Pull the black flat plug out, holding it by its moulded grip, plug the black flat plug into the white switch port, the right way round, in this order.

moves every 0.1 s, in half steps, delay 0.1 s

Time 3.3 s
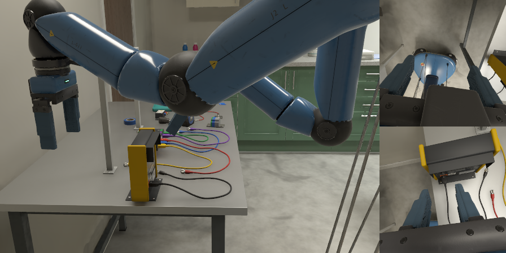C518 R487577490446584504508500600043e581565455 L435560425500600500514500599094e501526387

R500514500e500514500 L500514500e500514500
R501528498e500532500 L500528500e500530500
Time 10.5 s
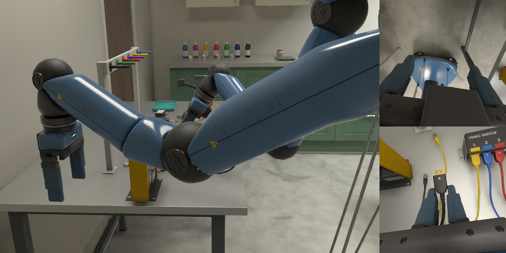C518 R491597552444583503506501600019e560584489 L435588425500600500514500599094e501553387

R497508602
R494512592
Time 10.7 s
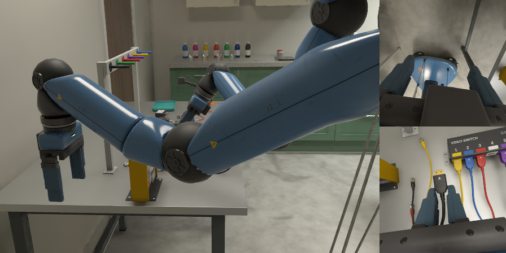C518 R490598563443582502506501600019e558580497 L435588425500600500514500599094e501553387

R492516581
R490524571
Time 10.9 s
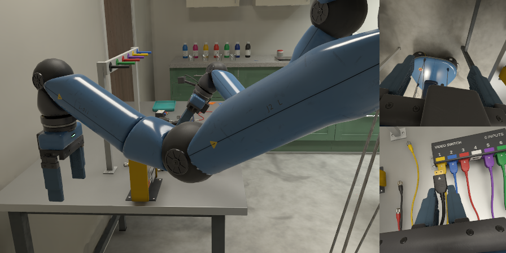C518 R489600573443582502506501600019e556575503 L435588425500600500514500599094e501553387

R486532563
R481542555
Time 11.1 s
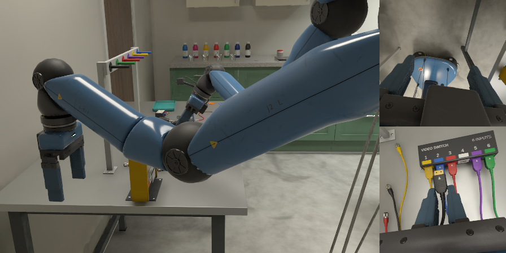C518 R488603580443582502506501600019e555571508 L435588425500600500514500599094e501553387

R479546548
R483540538
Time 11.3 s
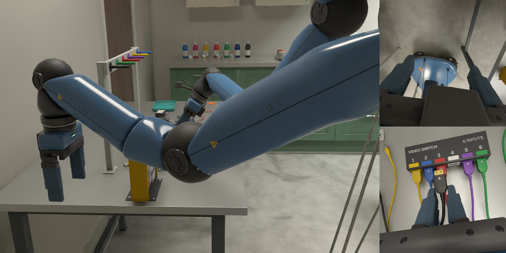C518 R485609586443582502506501600019e553567512 L435588425500600500514500599094e501553387

R487532527
R490520515
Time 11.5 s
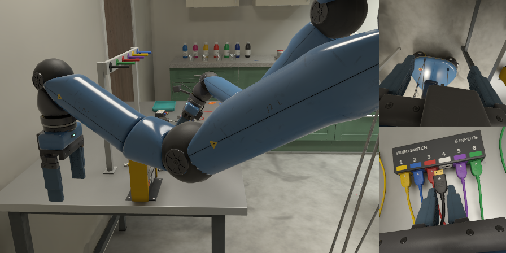C518 R484612589443582503506501600019e552564515 L435588425500600500514500599094e501553387

R493508508
hold
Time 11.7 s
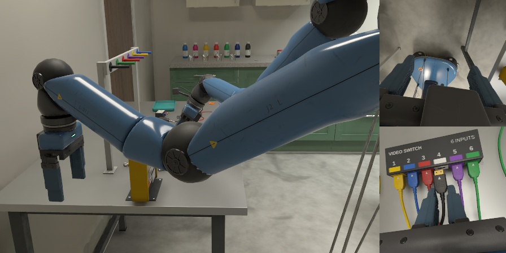C518 R483613590443582503506500600019e551563516 L435588425500600500514500599094e501553387

R500502500
hold
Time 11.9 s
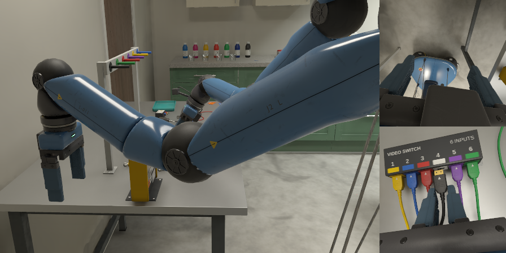C518 R483614590443582503506500600019e551563516 L435588425500600500514500599094e501553387

hold
hold
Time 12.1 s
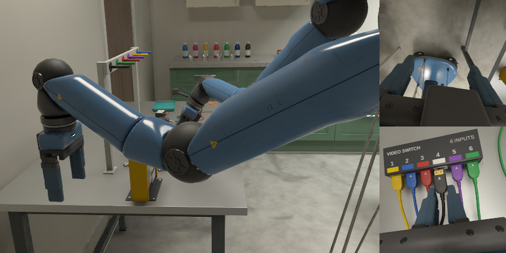C518 R483614590443582503506500600019e551563516 L435588425500600500514500599094e501553387

R498514499
R497528501501500503500
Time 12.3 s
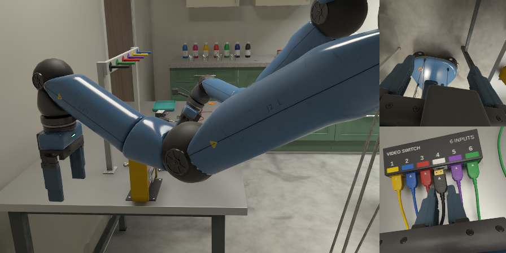C518 R483615590443582503506500600019e551562516 L435588425500600500514500599094e501553387

R497530501
R497524501
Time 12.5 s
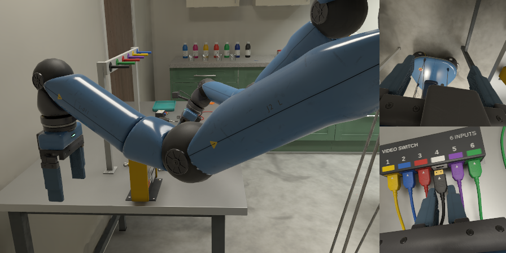C518 R483619590442582503506500600019e551562517 L435588425500600500514500599094e501553387

R493514502
R491504501
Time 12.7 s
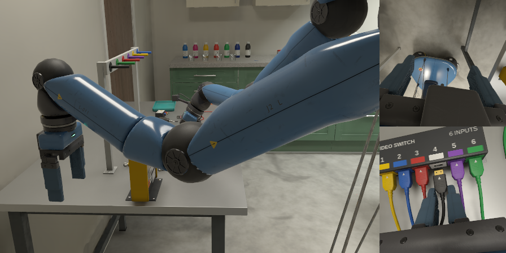C518 R482621591442582503506500600019e550561517 L435588425500600500514500599094e501553387

R489498500
R487498499
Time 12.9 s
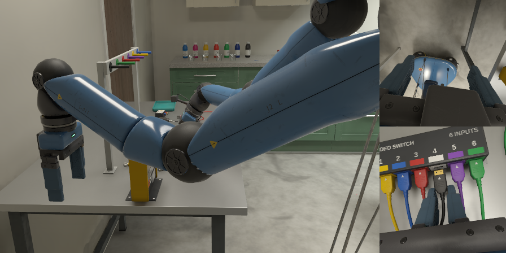C518 R481621591442582504506500600019e549560518 L435588425500600500514500599094e501553387

R487498499
R489500500
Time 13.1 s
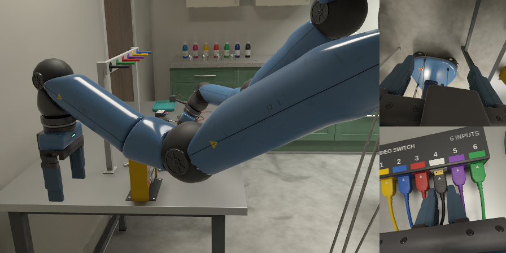C518 R480620591443582504506500600019e549559518 L435588425500600500514500599094e501553387

R491500501
hold
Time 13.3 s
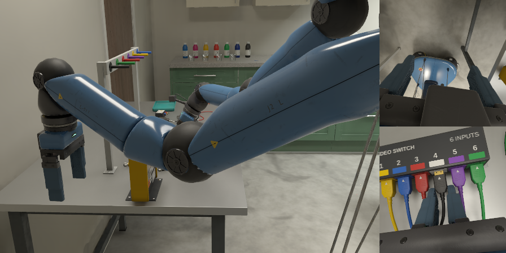C518 R479620591443582503506500600019e548559518 L435587425500600500514500599094e501553387

hold
hold
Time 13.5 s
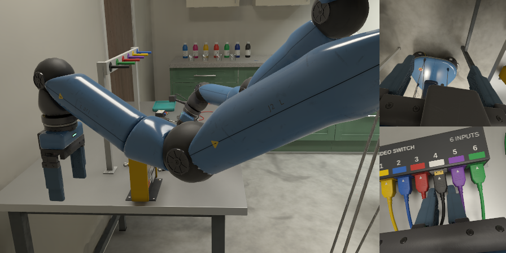C518 R479620591443582503506500600019e548559519 L435587425500600500514500599094e501553387

R489498502
R482498502
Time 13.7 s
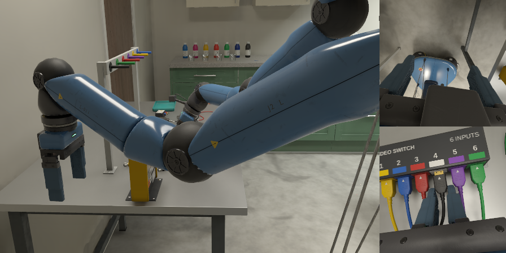C518 R479620591443582503506500600019e548558519 L435587425500600500514500599094e501553387

R478496502501500503500
R473496502 L497502501
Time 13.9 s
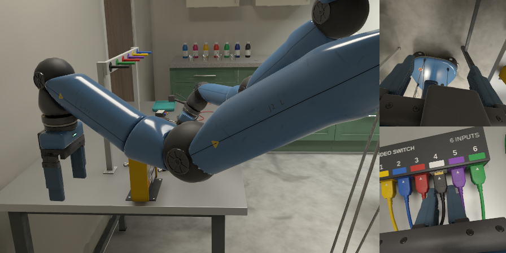C518 R479620591443582503506501600019e548558519 L436587425500600500514500599094e501553387

R471496504
R469496503
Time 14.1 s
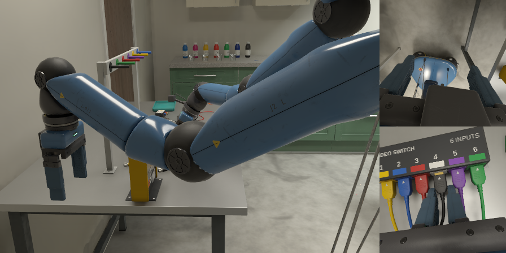C518 R479620591443582503506501600019e547557520 L436587425500600500514500599094e501553387

R469496503
hold
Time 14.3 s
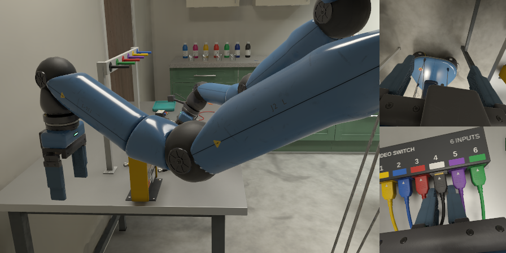C518 R478620591444582503506501600019e547556520 L436587425500600500514500599094e501553387

hold
hold
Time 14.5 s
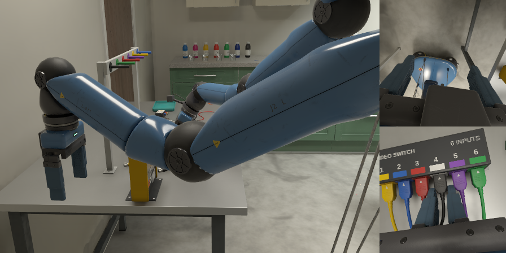C518 R478620591444583503506501600019e547556520 L436587425500600500514500599094e501553387

R482496502
R491496501
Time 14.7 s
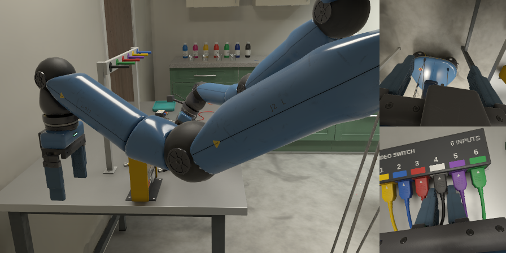C518 R478620591443582503506500600019e547557520 L436587425500600500514500599094e501553387

R498498499
R503498497
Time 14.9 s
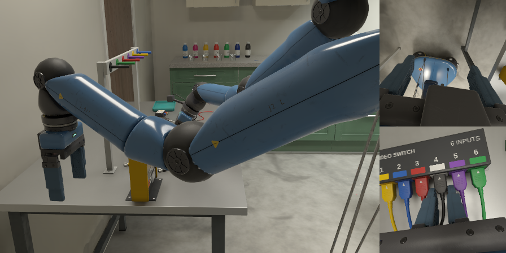C518 R478620591443582503506500600019e547558519 L435588425500600500514500599094e501553386

R503498497
hold
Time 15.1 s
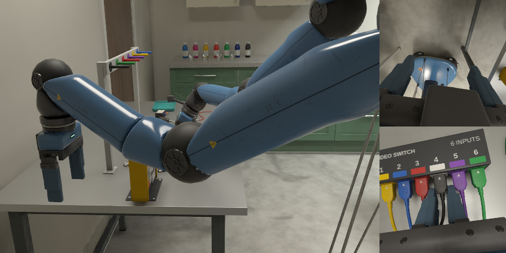C518 R478620591442582504506500600019e548559518 L434588425500600500514500599094e500553386

hold
hold
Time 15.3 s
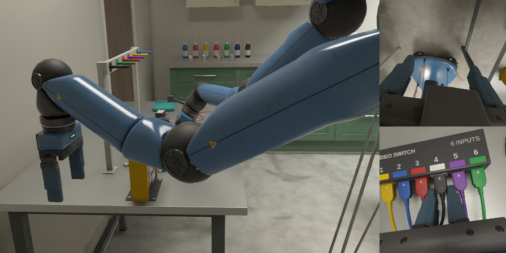C518 R478620591442582504506500600019e548559518 L435588425500600500514500599094e501553386

R499498497500498500510
R494498498500498500503
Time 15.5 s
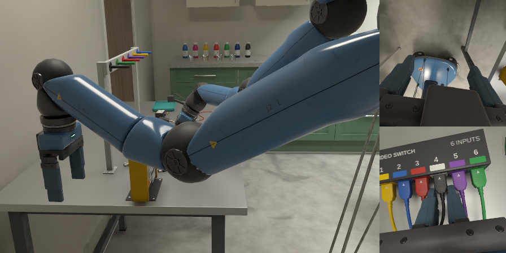C518 R478620591442582504506500600019e548559518 L435588425500600500514500599094e501553387

hold
hold
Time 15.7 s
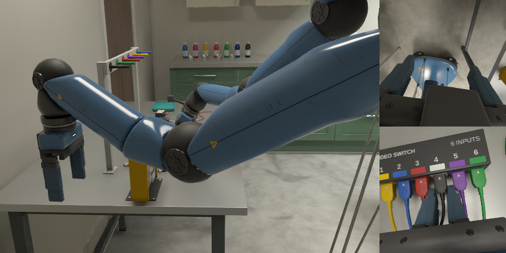C518 R478620591442582504506500600019e548558519 L435588425500600500514500599094e501553387

R498492499
R498486499
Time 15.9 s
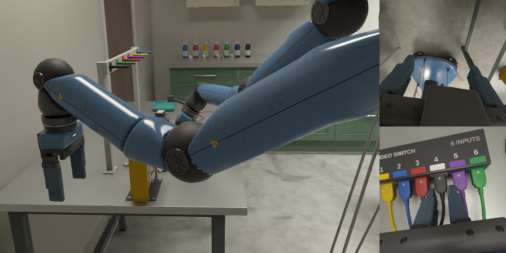C518 R478620591443582504506500600020e548558519 L435588426500600500514500599094e501553387

R498474499
R500462500
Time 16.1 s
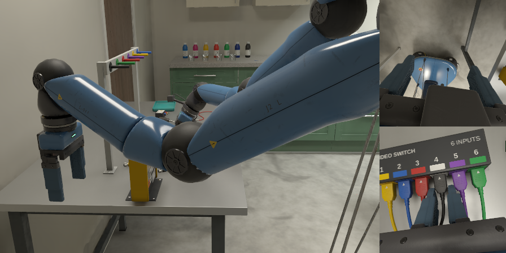C518 R478620591443582503506500600020e548559518 L435588426500600500514500599094e501553387

R504440500
R511418498502500505540
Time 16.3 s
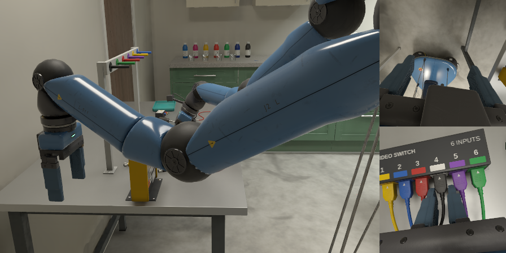C518 R478620591445583502506501600020e548560518 L434588427500600499514501599094e501553387

R522390498503500508540
R536366497505500510540
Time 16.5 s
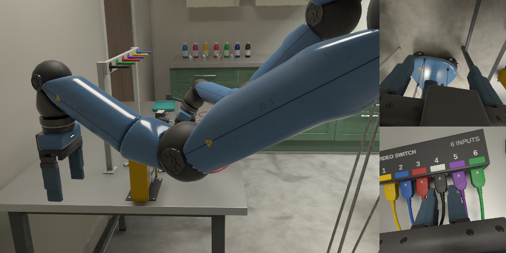C518 R478611592444583503506500600022e549561517 L433589427501600499514501599094e500553387

R551404485502500507540
R540446492499500504540
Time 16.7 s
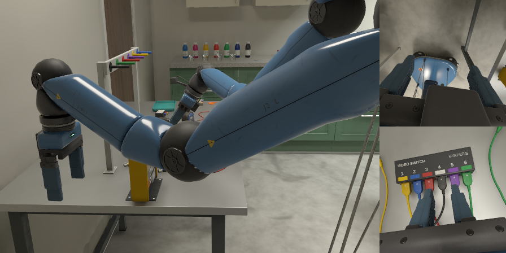C518 R485599589442582504506499600045e552562516 L436587424500600500514500599094e501553387

R524472505497500501540
R514490508498498499535
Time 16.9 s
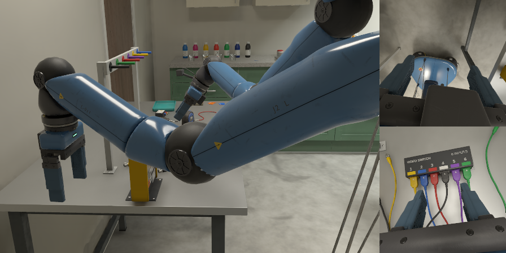C518 R488595590442581504507499600073e553563516 L436587424500600500514500599094e501553386

R507496503
hold
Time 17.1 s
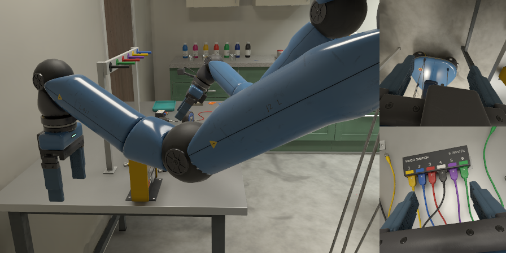C518 R488595591442582503506500600094e554564517 L434588426500600500514500599094e501553387

hold
hold
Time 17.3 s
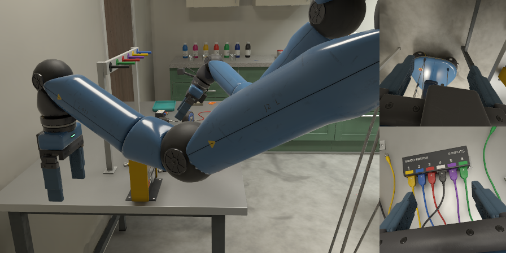C518 R489594590442582503505500600094e554563517 L435588425500600500514500599094e501553387

hold
hold
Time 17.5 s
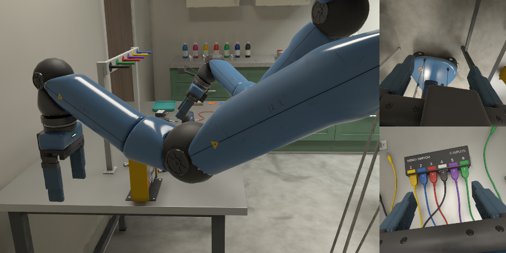C518 R489594590442581504505500600094e554563516 L435587425500600500514500599094e501553386

R499504504
R499504502
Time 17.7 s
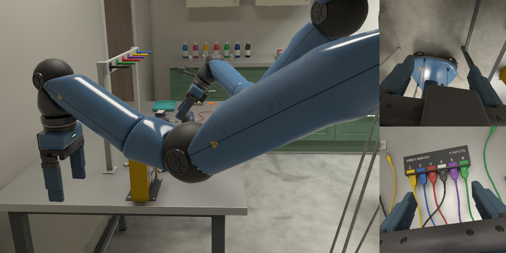C518 R489595591442582503506500600094e554563517 L435588426500600500514500599094e501553387

R500500500
hold
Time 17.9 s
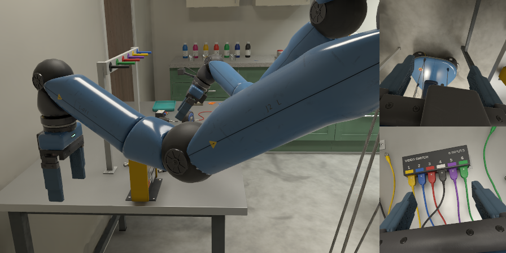C518 R489595591442582503505500600094e554563517 L435588425500600500514500599094e501553387

R500498500
L500500500
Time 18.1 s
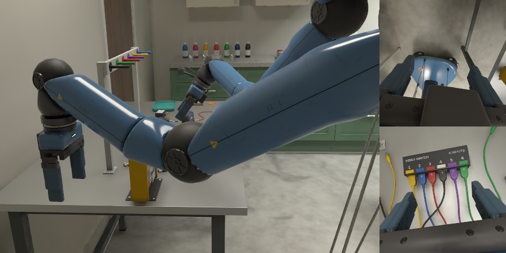C518 R489595590442582503505500600094e554563517 L435588425500600500514500599094e501553387

hold
hold
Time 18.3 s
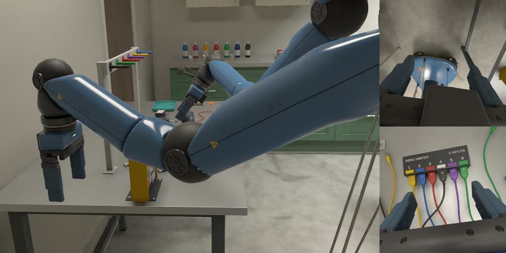C518 R488595591442582503505500600094e554563517 L435588425500600500514500599094e501553387

hold
hold
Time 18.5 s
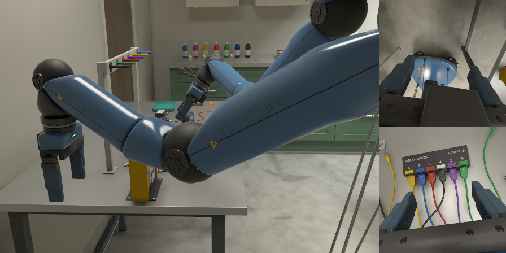C518 R488595591442582503505500600094e554563517 L435588425500600500514500599094e501553387

hold
hold
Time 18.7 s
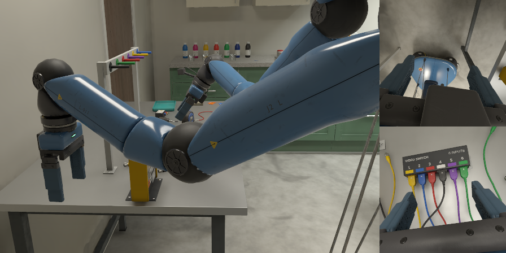C518 R488595591442582503506500600094e554563517 L435588425500600500514500599094e501553387

hold
hold
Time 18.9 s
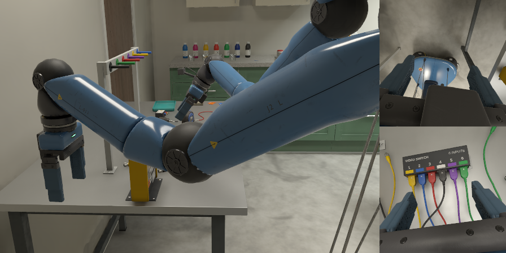C518 R488595591442582503506500600094e554563517 L435588425500600500514500599094e501553387

hold
hold
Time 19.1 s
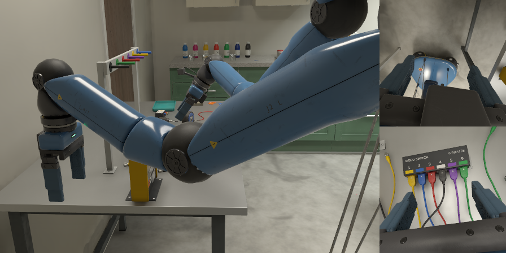C518 R488595591442582503506500600094e554563517 L435588425500600500514500599094e501553387

done
